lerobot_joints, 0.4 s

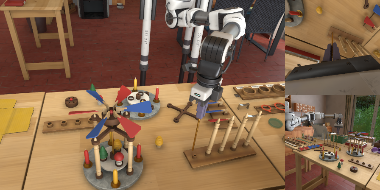R joints -32 106 95 62 75 94 99, 879 15 216, 0 3 -100, -78 63 2, 5. Torso joints 654. Base. Camera 1451 -190 703, -80 2 -59, -1 100 5
{"j1.pos": -32.4, "j2.pos": 106.0, "j3.pos": 95.1, "j4.pos": 62.4, "j5.pos": 74.9, "j6.pos": 94.1, "j7.pos": 99.4, "grip.pos": 5, "t1.pos": 653.8, "forward.pos": 0.0, "left.pos": 0.0, "turn_left.pos": 0.0}

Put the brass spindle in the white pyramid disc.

{"j1.pos": -39.0, "j2.pos": 109.7, "j3.pos": 90.8, "j4.pos": 84.0, "j5.pos": 71.2, "j6.pos": 92.6, "j7.pos": 84.0, "grip.pos": 0, "t1.pos": 653.8, "forward.pos": 0.0, "left.pos": 0.0, "turn_left.pos": 0.0}
